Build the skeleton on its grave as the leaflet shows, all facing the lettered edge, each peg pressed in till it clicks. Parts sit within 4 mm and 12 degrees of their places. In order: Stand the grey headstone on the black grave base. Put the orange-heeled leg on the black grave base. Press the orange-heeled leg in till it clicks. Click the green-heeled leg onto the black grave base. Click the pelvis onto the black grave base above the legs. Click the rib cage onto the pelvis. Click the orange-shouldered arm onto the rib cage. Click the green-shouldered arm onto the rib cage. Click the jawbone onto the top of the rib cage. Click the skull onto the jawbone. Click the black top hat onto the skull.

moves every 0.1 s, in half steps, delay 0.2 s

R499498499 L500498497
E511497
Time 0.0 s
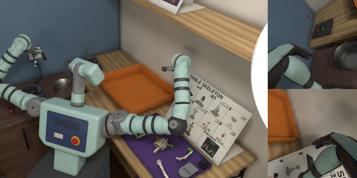C535 R562699551500600500534500594081t513490603i518589604m503590605e552706477 L359711620500600500466500406081t513510603i518411604m503410605e306719571

E536490
R500496497 L499496499 E567481
E589474
E591474
E572479
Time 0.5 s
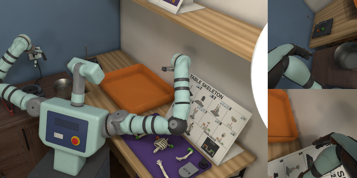C535 R562699551500600500534500594081t513490603i518589604m503590605e552706477 L359711620500600500466500406081t513510603i518411604m503410605e306719571

hold
hold
hold
hold
hold
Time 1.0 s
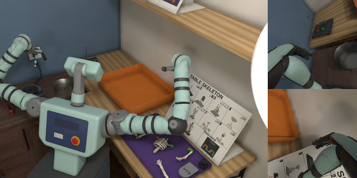C535 R562699551500600500534500594081t513490603i518589604m503590605e552706477 L359711620500600500466500406081t513510603i518411604m503410605e306719571

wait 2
B500501498
B501504489
B502509476
B502515464
B503519453
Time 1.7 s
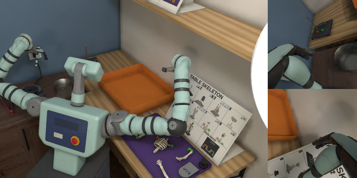C535 R563699547500600500537500593081t513490603i518589604m503590605e549706473 L362711623500600500463500407081t513510603i518411604m503410605e308719576

B504522444
B505525436
B505527431
B506529428
B506529427
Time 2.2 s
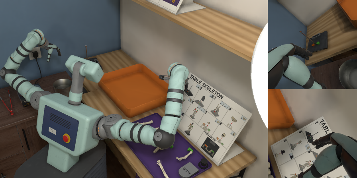C535 R560699521500600500557500582081t513490603i518589604m503590605e530706452 L381711641500600500443500418081t513510603i518411604m503410605e318719607

B506528429
B505526433
B504523440
L499496496 B504520449
B503516459
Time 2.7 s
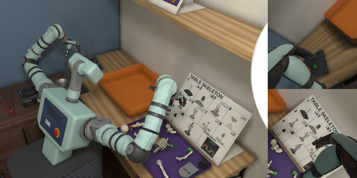C535 R550699495500600500575500566081t513490603i518589604m503590605e508706437 L406712654500600500425500434081t513510603i518411604m503410605e334719634

B502512471
B501506485
hold
hold
hold
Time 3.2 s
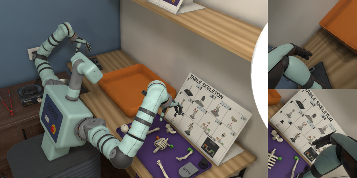C535 R544699484500600500582500557081t513490603i518589604m503590605e492706429 L419712659500600500418500443081t513510603i518411604m503410605e347719649

hold
hold
R496492499e497494500 L496494499
R495480496501500498500e485474496 L495480496501500498500e495482496
R492466494e475450490 L494464495e489462491
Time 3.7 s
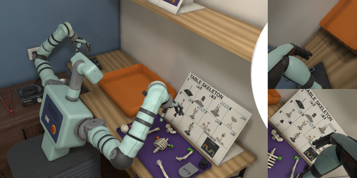C535 R544699484500600500582500557081t513490603i518589604m503590605e492706429 L419711658500600500418500443081t513510603i518411604m503410605e347719649

R492452494e473434489 L492452494e486446489
R494444495501500498500e479430494 L492446494501500498500e489440489
R497446498e488436499 L497448498e490440490
R502456501e492444497 L500456500e492444491
R502462501e492446494 L502460501e489448491
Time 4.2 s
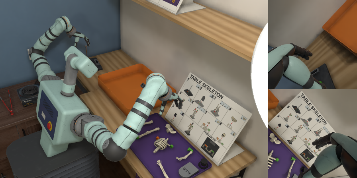C535 R542687483501600501582499557081t513490603i518589604m503590605e486692427 L417700657501600501418501443081t513510603i518411604m503410605e345709646

R500458500e492446494 L500458500e487444490
R498456499e494446495 L497456498e489442489
R498458499e495448496 L498458499e489444489
R500460500500500500500e498452499 L500460500500500500500e490446490
R503464502e501456498 L502462501e492448491
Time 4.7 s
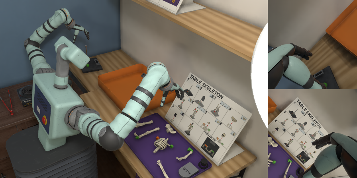C535 R543675483501600501582499557081t513490603i518589604m503590605e483674426 L418687657501600501418501443081t513510603i518411604m503410605e341690643

R503468502500500500500e500456497 L502468501e491452493
R502476501e492456497 L502478501500500500500e491458493
R502492501500500500500e491472498 L500490500e497480498
Re499490502 L500498500500500500500
R500498500500500500500
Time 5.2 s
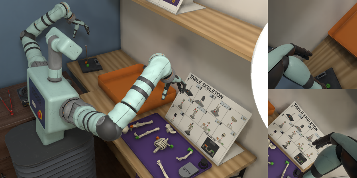C535 R544668484500600500582500557081t513490603i518589604m503590605e482662425 L418680658500600500418500443081t513510603i518411604m503410605e339678641

hold
hold
L495494496
Rt500498499i500503498m500501499
Rt500491496i500510495m500507497
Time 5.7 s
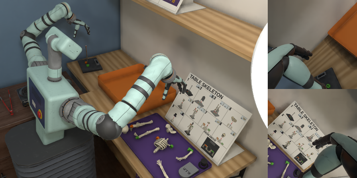C535 R544669484500600500582500557081t513490603i518589604m503590605e482662425 L419681658500600500418500443081t513510603i518411604m503410605e339678641

Rt499485491i500516490m500513492
Rt498484489i500516489m500517489
Rt500488489i500512490m500511491
Rt500493493m500509493
hold
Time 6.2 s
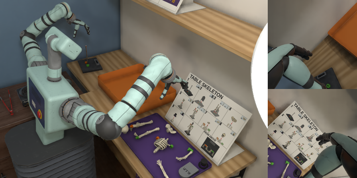C535 R544669484500600500582500557081t511474594i518605594m503604596e482662425 L419681658500600500418500443081t513510603i518411604m503410605e339678641

Rt501499499
Rt501501502i500498502m500497502
R498498499497496500500t501507506i500492506m500491507 L507500495
R498500499493490502500t500511509i500488509m500489509 L517502491500498500500
R501504498488482503500t500508506i500497501m500499500 L537506486500496500500
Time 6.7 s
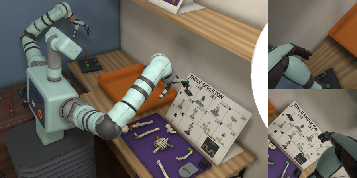C535 R544668484500600500582500557081t513470590i518609591m503609593e482662425 L419681658500600500418500443081t513510603i518411604m503410605e339678641

R505510494482474504500t500496497i500500501m500498501e566550523 L556512478500496500500
R508514493479466504500t500498498i500497502m500497502e573560529 L569516470
R507516495478460506500t500499499i500497503e554534532 L577518466501498498500
R505518494477458507500i500496503 L578524465
R503518492479458507500t500503502i500498501 L575532465
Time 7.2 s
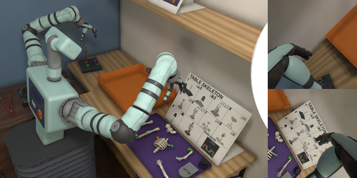C535 R546671483498599485566513574081t513475594i518601597m503601599e494671430 L434684652499600500419499441081t513510603i518411604m503410605e344668640

R505520491482458506500t500503502 L570540469500502497500
R506526489482456506500t500505503i500497501m500498500 L563546471500504497500
R508528486484456508500t500512505i500490504m500494501 L550548478498504499500
R510528487487456507500t500501501i500501500m500501500 L536548483498504499500
R510532487487456507500t500505502i500499501m500499501 L520538490
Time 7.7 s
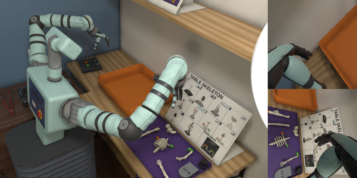C535 R548678480502594466529532590081t513480598i518596599m503598600e500673435 L454696643499600501419499442081t513510603i518411604m503410605e359653636

R510532485488454509500t500495498i500505497m500503499 L505524497
R510534485491454508500i500503498 L500510497500502497500
R510536485492454507500
R511536483494454508500
R512536481494454511500 L497496500
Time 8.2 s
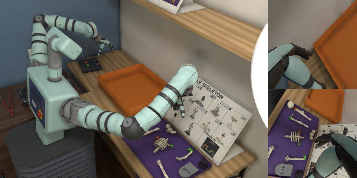C535 R553690475512591459481542589081t513481599i518598599m503598600e503674437 L458704641500600500417500444081t513510603i518411604m503410605e364652635

R514538483495454509500
R514538483497456508500
R512540481497454510500
R512542481499452512500
R513542480501452511500
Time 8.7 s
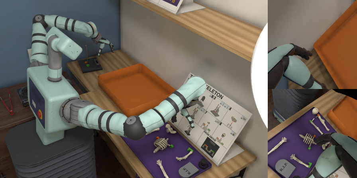C535 R557700470519591463444541572081t513480598i518598599m503599600e504675439 L458704642500600500417500444081t513510603i518411604m503410605e364652635

R513542480501452511500
R512542481503454512500
R514542483504454511500
R514540483504454511500
R512540481506456512500e514498524
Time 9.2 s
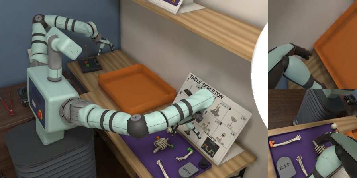C535 R562715465523595477411530535081t513480598i518598599m503599600e508677443 L458704642500600500417500444081t513510603i518411604m503410605e364652635

R512540484506456512500e515498527
R512538484506456512500
R510538485507456513500
R511538486509456515500
R510536487509456515500
